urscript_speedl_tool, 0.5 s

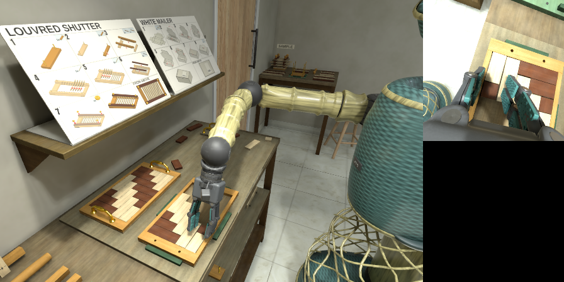R -26 578 539, -18 93 -33, -90 -1 44, 45. Camera 634, 0 47 88, 100 0 0

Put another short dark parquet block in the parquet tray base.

speedl(in_tool([-0.075, 0.079, -0.079, 0.00, 0.11, 0.00]), a=5)
rq_move(152)
